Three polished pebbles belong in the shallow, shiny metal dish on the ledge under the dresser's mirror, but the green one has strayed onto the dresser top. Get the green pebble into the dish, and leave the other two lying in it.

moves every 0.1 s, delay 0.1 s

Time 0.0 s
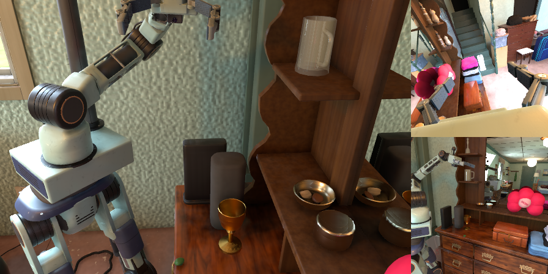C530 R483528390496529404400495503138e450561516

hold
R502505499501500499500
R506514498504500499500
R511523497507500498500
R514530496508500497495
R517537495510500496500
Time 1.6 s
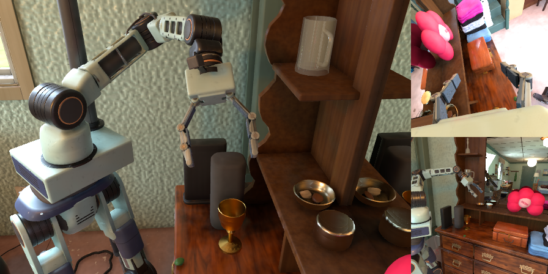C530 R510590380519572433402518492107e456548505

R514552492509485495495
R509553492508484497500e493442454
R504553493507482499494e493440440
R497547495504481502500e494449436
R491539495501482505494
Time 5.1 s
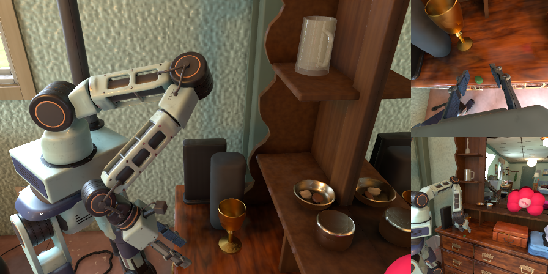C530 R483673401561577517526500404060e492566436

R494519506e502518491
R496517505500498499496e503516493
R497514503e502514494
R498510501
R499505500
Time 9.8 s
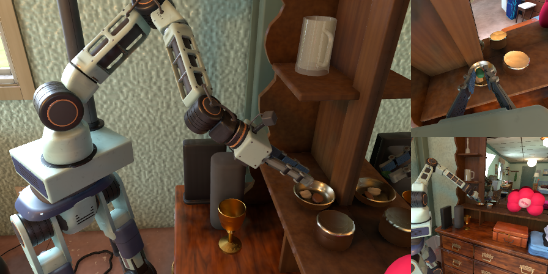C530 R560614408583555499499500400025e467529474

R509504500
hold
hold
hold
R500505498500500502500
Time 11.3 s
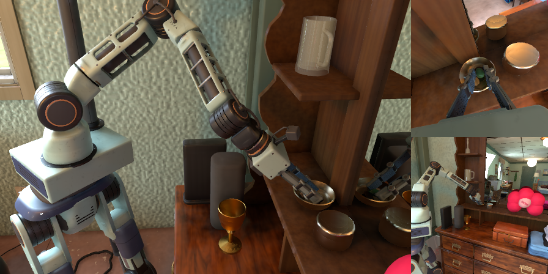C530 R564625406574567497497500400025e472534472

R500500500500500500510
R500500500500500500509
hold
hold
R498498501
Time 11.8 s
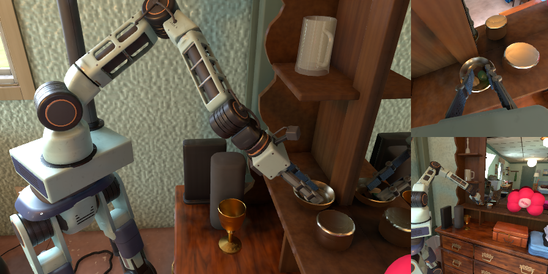C530 R564625406574567497497500400034e472534472

R495494501
R491488500500500499500
R487485500e487484499
R482482501500500499505
R476481501
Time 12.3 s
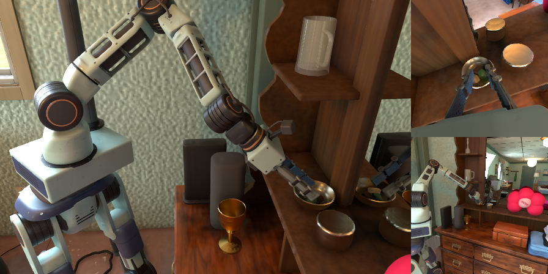C530 R560619406575567497496500400034e466528473

R472480501500500500522
R471482501500499501500
R472484501500499501528
R475486501500500501500
R478489501500500501527
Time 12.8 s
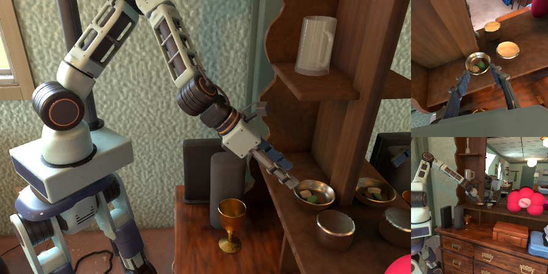C530 R545609406575567497497499400069e453517473

R482491500
R488495500501500501500
hold
R499500500
hold
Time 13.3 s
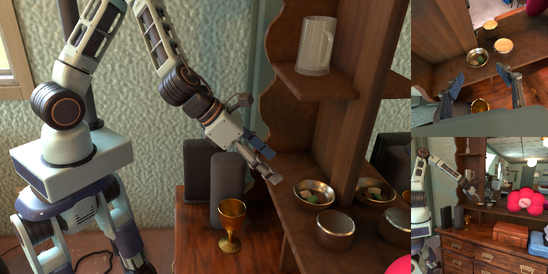C530 R538606407574567498497500400090e448513473

hold
hold
hold
hold
hold
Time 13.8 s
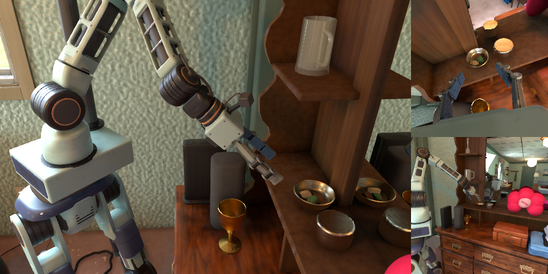C530 R538606407574567498497500400090e448513473

hold
hold
hold
hold
hold
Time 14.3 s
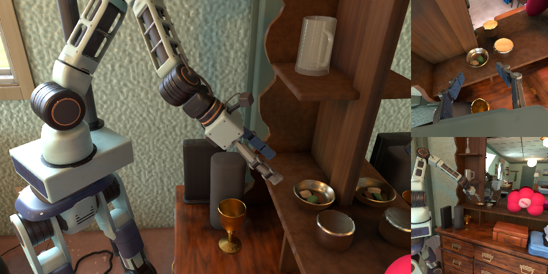C530 R538606407574567498497500400090e448513473

done
